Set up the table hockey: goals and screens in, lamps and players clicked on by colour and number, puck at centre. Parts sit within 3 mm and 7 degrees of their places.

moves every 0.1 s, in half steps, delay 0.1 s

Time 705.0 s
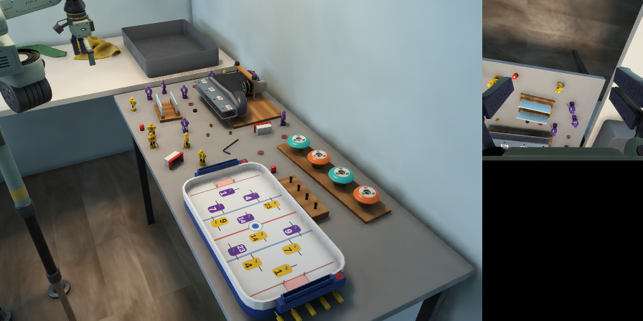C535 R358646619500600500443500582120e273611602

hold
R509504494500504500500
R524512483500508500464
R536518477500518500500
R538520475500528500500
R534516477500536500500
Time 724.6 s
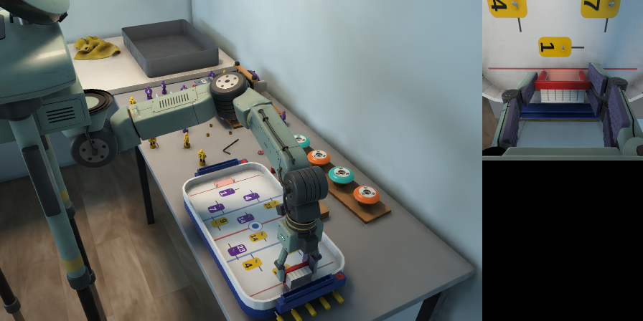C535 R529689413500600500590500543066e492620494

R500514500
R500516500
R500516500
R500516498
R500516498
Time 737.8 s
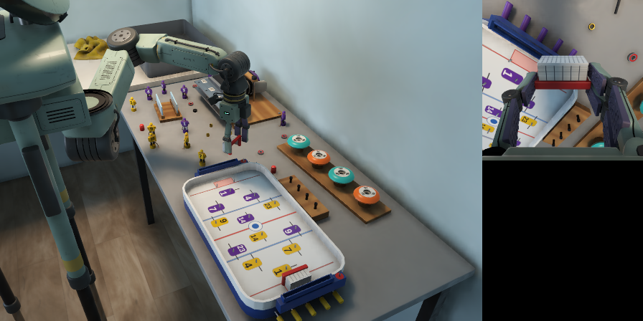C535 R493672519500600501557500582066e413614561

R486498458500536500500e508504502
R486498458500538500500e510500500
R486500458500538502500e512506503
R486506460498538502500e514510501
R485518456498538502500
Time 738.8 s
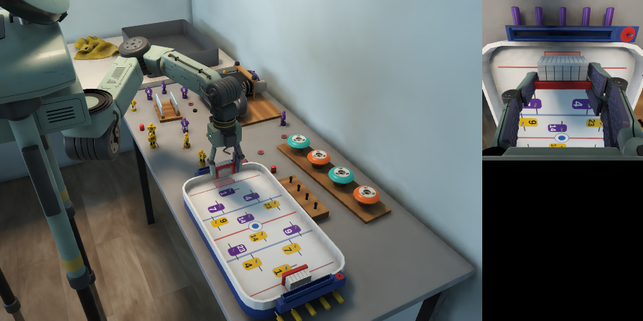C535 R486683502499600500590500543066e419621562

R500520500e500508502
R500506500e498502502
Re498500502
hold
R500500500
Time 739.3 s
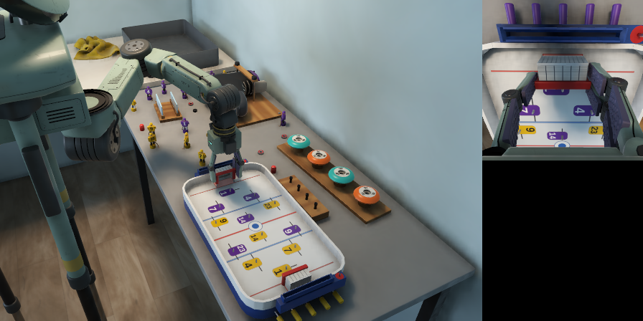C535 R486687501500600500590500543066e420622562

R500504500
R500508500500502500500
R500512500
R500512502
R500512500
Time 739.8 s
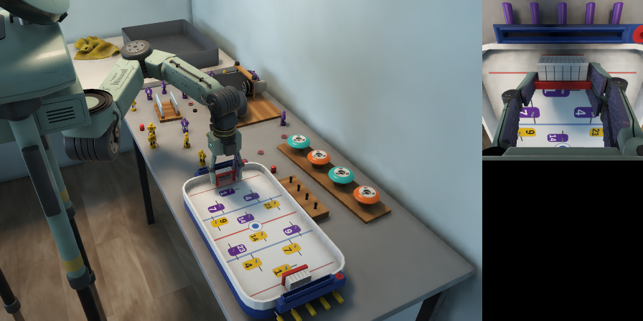C535 R486689502500600500591500542066e420624562

R500512500
R500514500
R500514500
R500514500
R500514500
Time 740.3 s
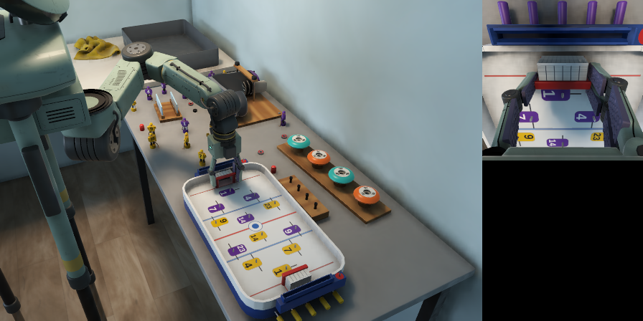C535 R486691502500600500591500542066e420625563

R500518500
R502502500
R500500500
hold
hold
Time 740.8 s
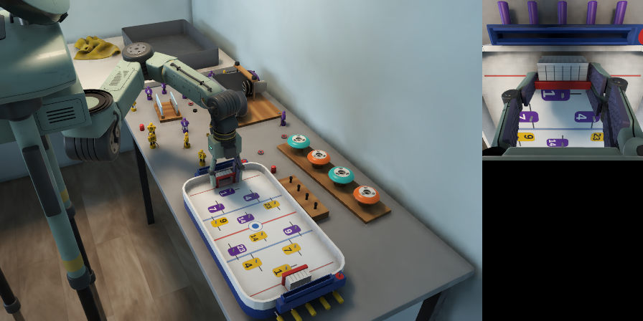C535 R486691502500600500591500542066e420625563

hold
hold
R500500500500500500514
hold
hold
hold
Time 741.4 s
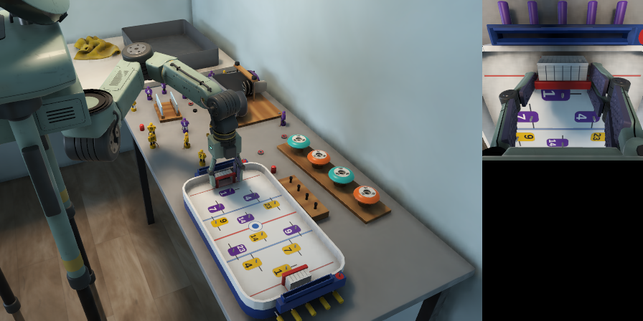C535 R486691502500600500591500542073e420625563

R500498500
R500484500
R500466502
R496444509
R491430521500500500460e472470498
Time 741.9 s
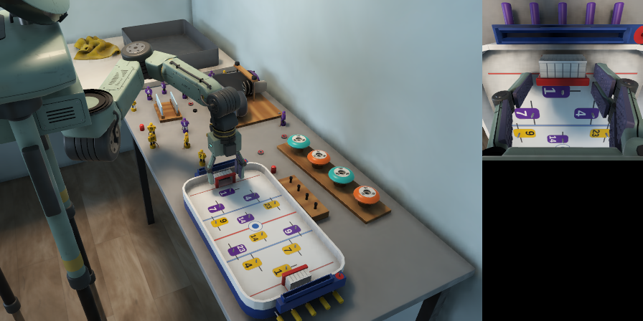C535 R486688502500600500591500542080e420624562

R480436545500500500460e444478502
R468456573500502500460e417494505
R459478596500502500460e401510503
R455496605500502502460e400522501
R455508603500502502464e407526496
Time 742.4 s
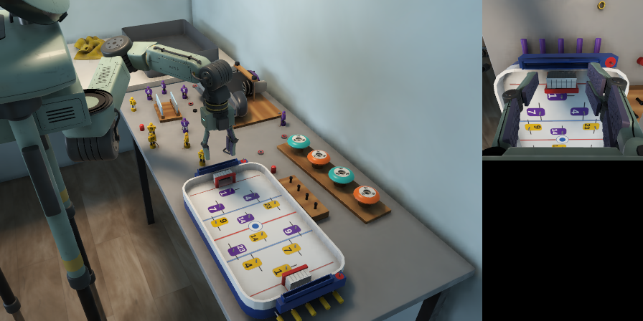C535 R480675516501600500591499542060e403621563

R455510603e414526492
R455510605502502500500e417524488
R455510605502504500500e423522486
R457510605e436520484
R455508605e444520484
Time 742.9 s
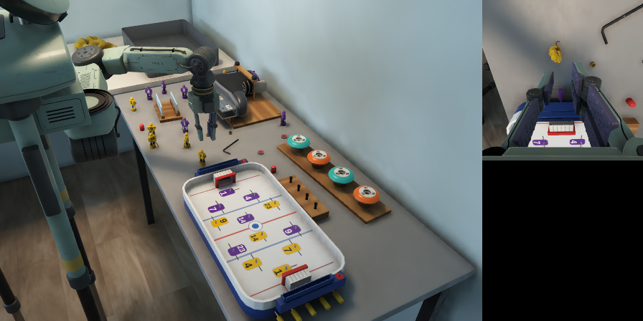C535 R468677545500600500592500539025e378629560

R456508601500502500500e456514484
R455510603e460514485
R458510601502504500500e470510489
R457508605e475510491
R458508601502502500500e481506492
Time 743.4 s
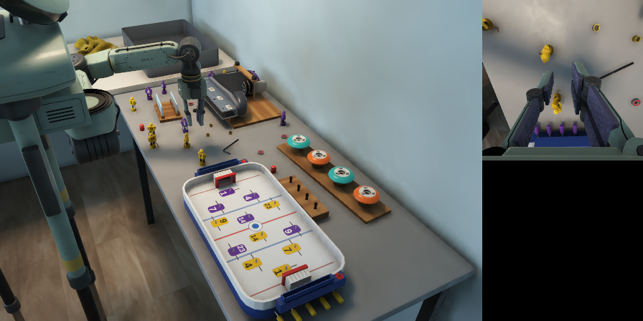C535 R457680572500600499593500537025e368632557

R455510603502502500500e487508495
R456510601e493504496
R457508605502502500500e500502500
R457508605502504500500e507504504
R458508601e515500507
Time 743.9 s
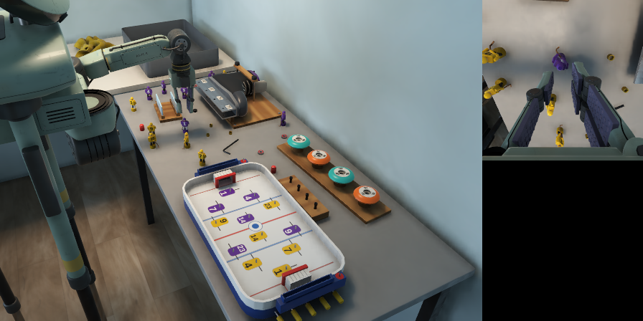C535 R446682596500600499593500536025e367634556

R458510601502502500500e519500508
R460508602502502500500e528500512
R463506596e534498513
R468506583502502500500
R476504564
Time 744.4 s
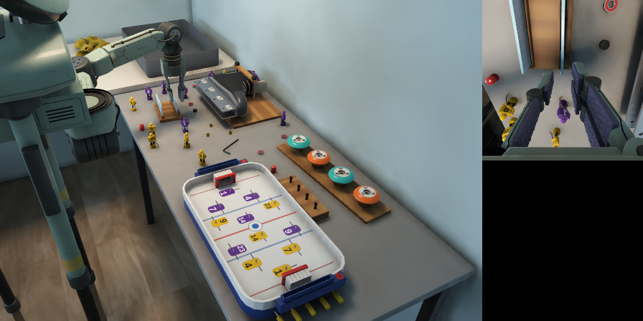C535 R435684622500600499594500534025e373634559

R484502544
R493502525
hold
hold
hold
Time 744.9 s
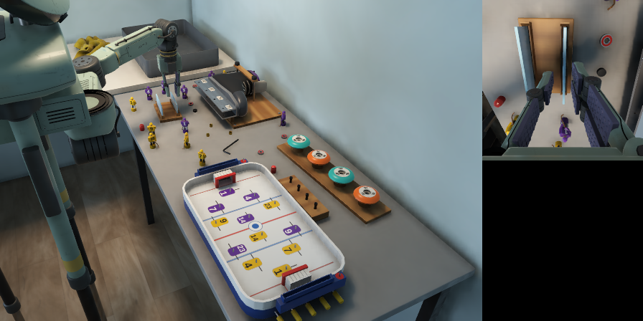C535 R431685633500600499594500533025e378634561

R502512502
R501528504502502500500
R502540502
R500538500
R500530500
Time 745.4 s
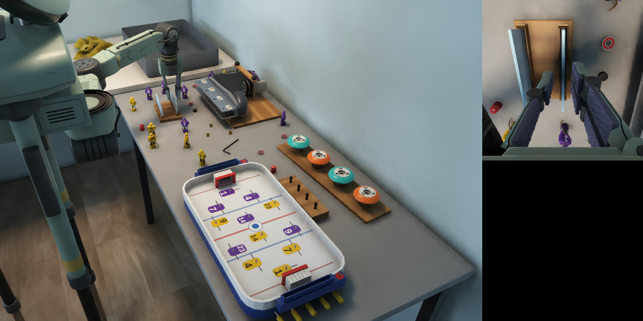C535 R431691633500600500595500532025e378638561

R500518500
hold
R500502500
hold
R500500500500500500476
hold
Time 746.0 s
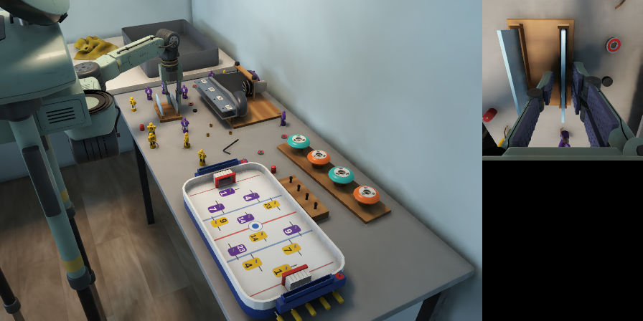C535 R431694633500600500595500532025e378640561

hold
hold
hold
hold
hold
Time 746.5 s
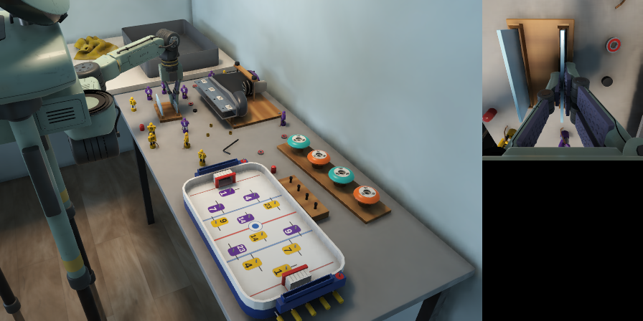C535 R431694633500600500595500532004e378640561

hold
hold
hold
R500490500e500488500
R500470500e502480500
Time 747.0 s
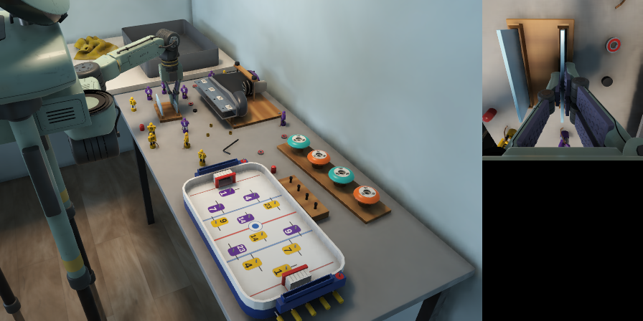C535 R431694633500600500595500532003e378640561

R500442500e504466501
R500420498e508458502
R507408485500504500500e501450496
R517418461500510500500
R528436434498520500500
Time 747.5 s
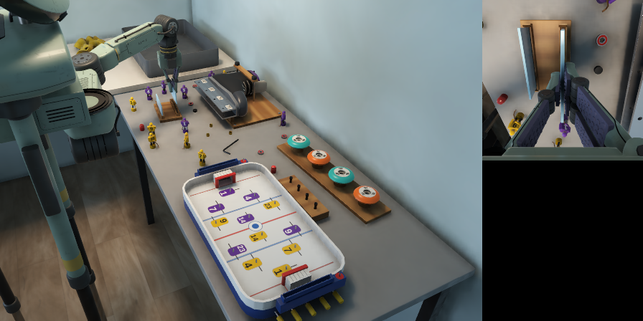C535 R432677631500600501595500530003e377629560

R537460414498530500500
R542480401498536500500e466494487
R543492397498538500500e470494487
R543494397498538500500e475472484
R543498397498538500500e479472485
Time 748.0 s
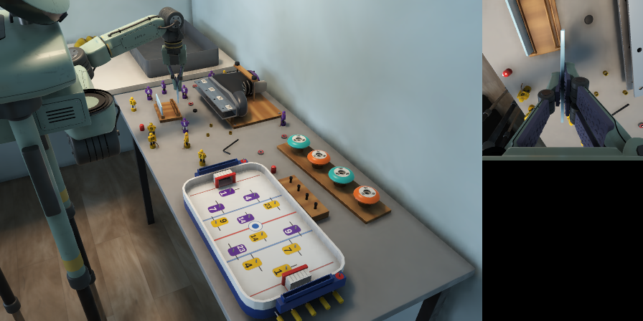C535 R441669610500600501600500506003e370627557

R545498397498538500500e488484491
R545498395498538500500e495496497
R545496395498538500500e504498501
R545496395498538500500e509500504
R545496395498538500500e517500508
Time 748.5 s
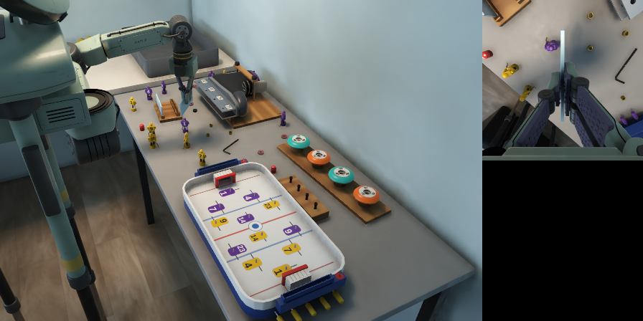C535 R452668584500600501596500473003e367622555

R545496395498538500500e524500511
R545498397498538500500e532498513
R547498396498538500500e537500516
R545496395498538500500e548494516
R545496397498538500500e552494517
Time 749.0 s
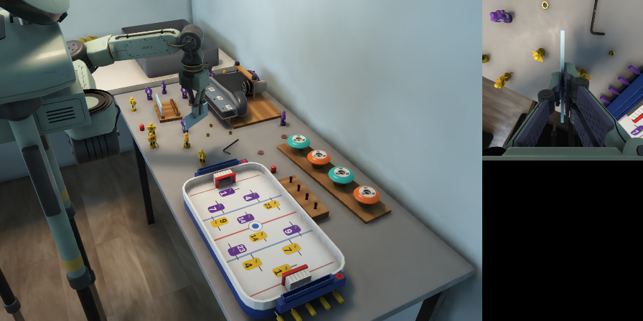C535 R463667557500600501582500442003e374622557

R545496397498538500500e560492517
R545496397498538500500e570490515
R545500397498536500500e577490514
R542508399498536500500e583494512
R538522408498532500500e578500510
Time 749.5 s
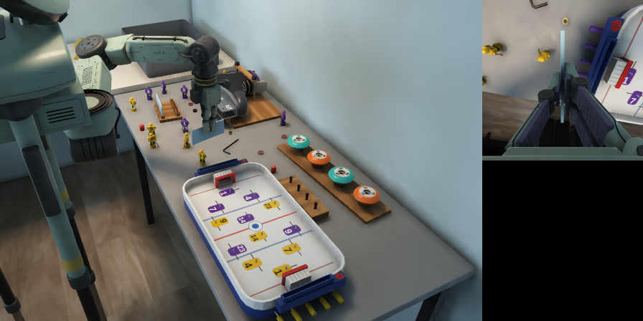C535 R474666530500600501558500419003e390619561

R529538431500522500500
R520544455498512500500
R511542478
R504528493
hold
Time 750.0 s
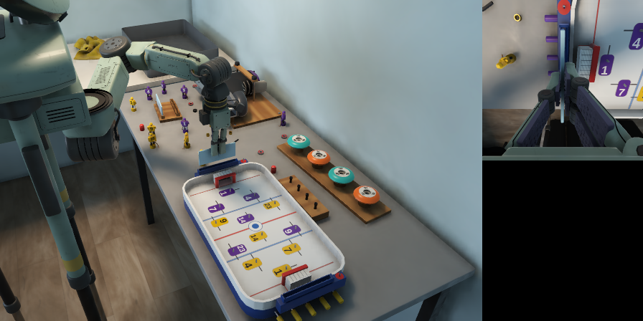C535 R481676514500600500543500410003e405622563

hold
hold
R500502502
R500506502
R500510500
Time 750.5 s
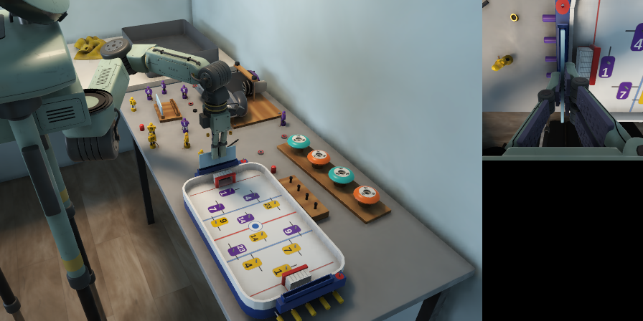C535 R481677514500600500543500410003e405622563

R500512500502500500500
R500512500
R500510500e500500500
R500510500e496500501
R500514500e496500501
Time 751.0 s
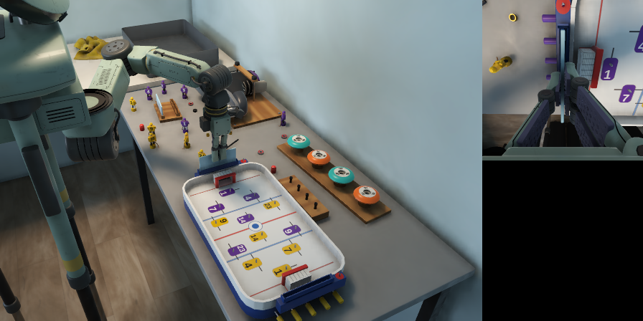C535 R481679514500600501543501410003e406623563

R500516500
R500516500
R500516500
R500516500
R500518500
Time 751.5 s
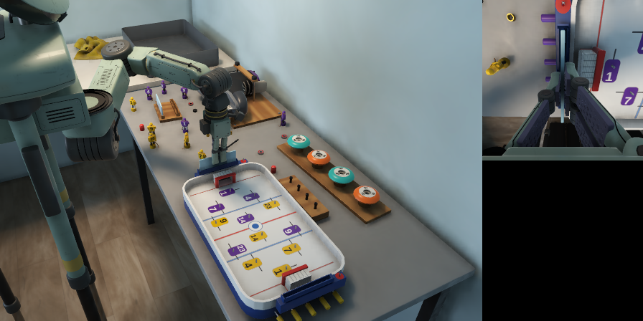C535 R481681514500600501543500410003e405623563

R502502500
R500500500
hold
hold
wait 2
R500500500500500500511
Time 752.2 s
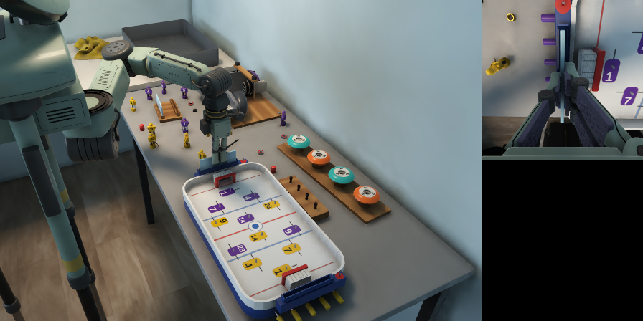C535 R481681514500600501543501410003e406624564

hold
hold
hold
hold
R500488500
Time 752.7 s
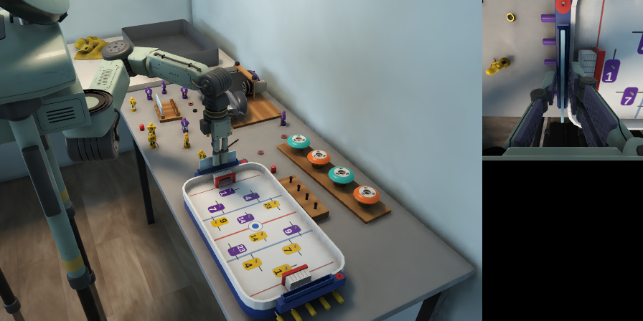C535 R481681514500600501543501410017e406624564

R498468500
R494446507500498500500
R490432520500496500507e477470493
R476440544500488500500e448476493
R460462571500478500500e422492491
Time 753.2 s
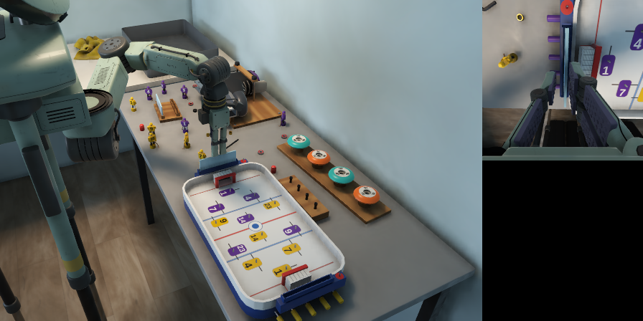C535 R480671516500600501544500410017e403620563

R450488591500468500500e404508490
R447506597500462500500e405516486
R445516597500462502500e412518483
R445518597500462500500e421518479
R445518597500462500500e425520478
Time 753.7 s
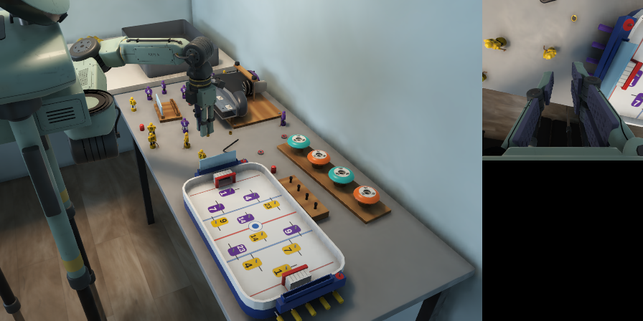C535 R466668540500600500569500428024e377622558

R447520595500462500500e437516478
R447520597502462500500e445516478
R447518597502462500500e452510477
R445518597502460500500e459508479
R445518597500462502500e465508482
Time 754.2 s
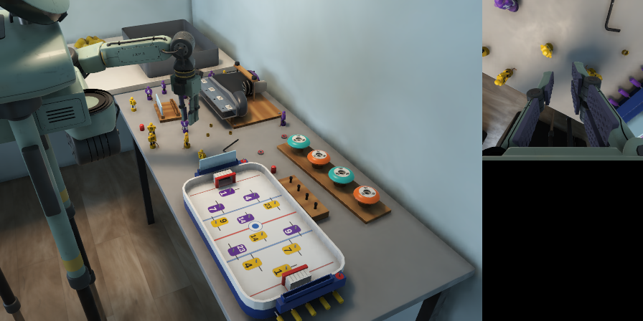C535 R454673563501600500588499453024e364626554

R447518597502462500500e472510486
R447520595502462500500e482508490
R447518595502462500500
R447518595500462500500
R447518597502462500500e498506500
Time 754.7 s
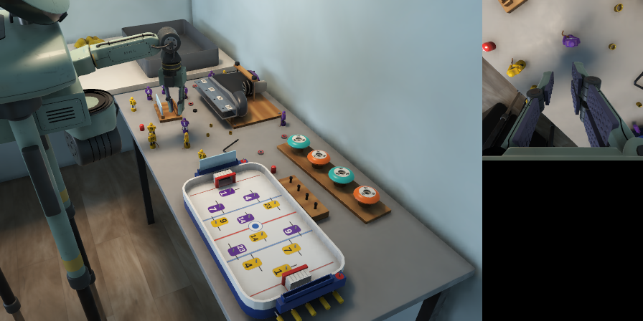C535 R438678590500600499599499489024e358630551

R447518597502462500500e503504503
R447518597502462500500e512504509
R449518595502462500500e518508512
R453516588502468500500e520506512
R458514581502474500500e525506516
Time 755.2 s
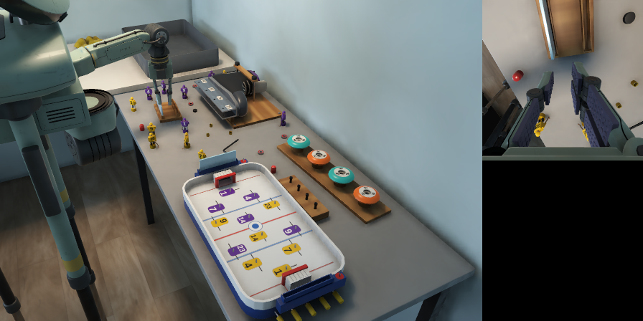C535 R425683613501600499598500520024e359631552

R468512563502484500500e522506513
R480508545e518502510
R491504525
R498500510502500500500
hold
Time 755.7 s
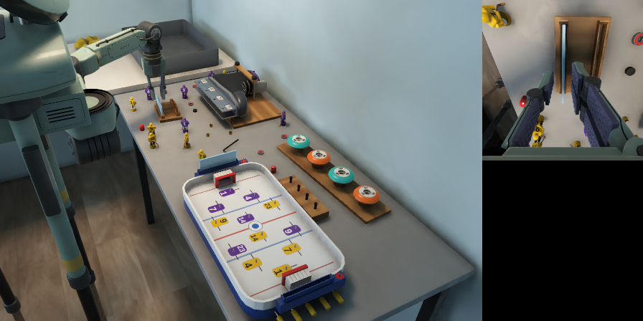C535 R417685628501600499595500533024e364632555

hold
hold
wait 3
R502502500
hold
hold
